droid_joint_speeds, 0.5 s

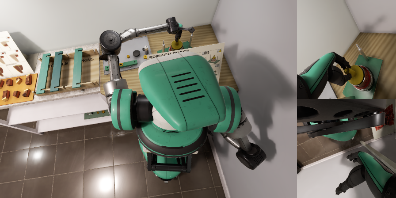R joints -41 34 -21 141 0 -110 1, 37 -255 725, -67 -58 -45, 40 23 -89, 96, tips 15 -12 123, 21 106 124, 4 106 125, -13 107 122, -28 104 102. L joints 120 17 -109 87 78 -56 63, 582 -54 1012, 3 -3 -100, -96 28 -4, 13, tips 15 -32 124, 24 -60 126, 6 -60 125, -10 -43 56, -22 -41 51. Torso joints 235. Base. Camera -177 43 1778, 39 9 -91, 4 -100 -8

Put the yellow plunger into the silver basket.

[0.00, 0.00, 0.00, 0.01, 0.00, -0.01, 0.00, 0.00, 0.000, 0.000, 0.000, 0.000, 0.000, 0.000, 0.000, 0.000, 0.000, 0.000, 0.000, 0.000, 0.000, 0.000, 0.000, -0.06, -0.03, -0.10, 0.02, -0.11, 0.10, 0.11, 1.00, 0.000, 0.000, 0.000, 0.000, 0.000, 0.000, 0.000, 0.000, 0.000, 0.000, 0.000, 0.000, 0.000, 0.000, 0.000, -0.002, 0.000, 0.000, 0.000]
